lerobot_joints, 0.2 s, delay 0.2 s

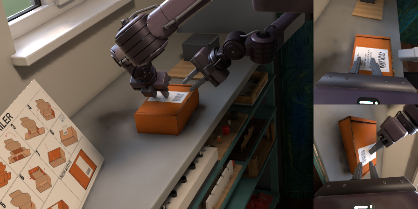R joints 4 21 -78 105 69 -47 -84, 389 -16 111, 77 4 -64, 64 10 77, 20. L joints 53 37 -86 83 -36 2 42, 482 16 83, 11 -64 -76, -99 -15 -1, 30. Torso joints 945. Base. Camera -320 1284 774, 49 -76 -44, -87 -48 -14
{"right_j1.pos": 4.3, "right_j2.pos": 20.9, "right_j3.pos": -78.4, "right_j4.pos": 105.1, "right_j5.pos": 69.5, "right_j6.pos": -46.6, "right_j7.pos": -84.3, "right_grip.pos": 18, "left_j1.pos": 52.7, "left_j2.pos": 36.5, "left_j3.pos": -86.4, "left_j4.pos": 83.3, "left_j5.pos": -36.3, "left_j6.pos": 2.0, "left_j7.pos": 41.8, "left_grip.pos": 27, "t1.pos": 945.2, "forward.pos": 0.0, "left.pos": 0.0, "turn_left.pos": 0.0}

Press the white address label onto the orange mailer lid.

{"right_j1.pos": 2.7, "right_j2.pos": 42.0, "right_j3.pos": -72.4, "right_j4.pos": 118.9, "right_j5.pos": 52.2, "right_j6.pos": -47.3, "right_j7.pos": -68.0, "right_grip.pos": 18, "left_j1.pos": 52.9, "left_j2.pos": 37.6, "left_j3.pos": -86.0, "left_j4.pos": 85.6, "left_j5.pos": -37.5, "left_j6.pos": 0.9, "left_j7.pos": 43.0, "left_grip.pos": 27, "t1.pos": 945.2, "forward.pos": 0.0, "left.pos": 0.1, "turn_left.pos": 0.0}
